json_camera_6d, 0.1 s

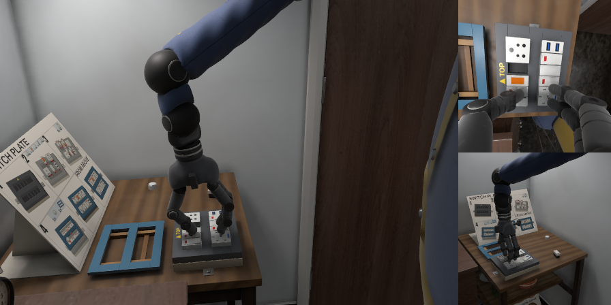R -56 168 884, 16 91 39, 98 -19 3, 44, tips 0 -31 176, 15 36 178, -15 36 178. Base. Camera 567, -3 -93 -38
{"arm": {"position": [-0.056, 0.168, 0.884], "rotation": [-0.099, -0.378, 0.920, 0.982, -0.186, 0.029], "gripper": 0.044, "thumb": [0.000, -0.031, 0.176], "index": [0.015, 0.036, 0.178], "middle": [-0.015, 0.036, 0.178]}, "base": [0.000, 0.000, 0.000]}

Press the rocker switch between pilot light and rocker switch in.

{"arm": {"position": [-0.056, 0.146, 0.887], "rotation": [-0.091, -0.379, 0.921, 0.980, -0.200, 0.014], "gripper": 0.065, "thumb": [0.000, -0.051, 0.179], "index": [0.015, 0.037, 0.179], "middle": [-0.015, 0.037, 0.179]}, "base": [0.000, 0.000, 0.000]}
